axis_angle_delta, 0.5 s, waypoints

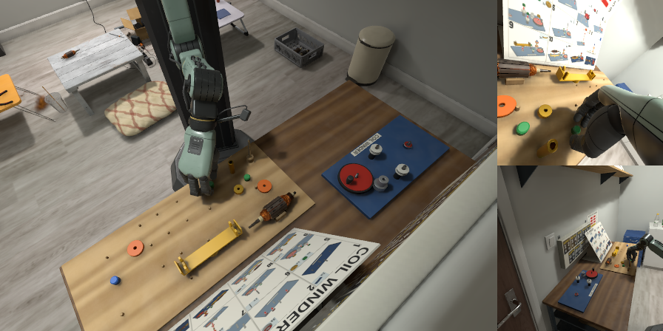R 516 -16 32, 0 0 -100, 85 -53 0, 26, tips 19 34 148, 31 80 150, 8 79 150, -13 48 79. Base. Camera 902 35 673, -54 9 -84, 23 97 -5

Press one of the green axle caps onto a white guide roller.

position: 0.0 0.0 -0.3; rotation: 0.84 -0.38 0.38 0.4; gripper: 1.7; thumb: 0.0 0.4 0.0; index: 0.0 -0.6 0.0; middle: 0.0 -0.6 0.0; ring: 0.0 0.0 0.1
base: 0.0 0.0 0.0
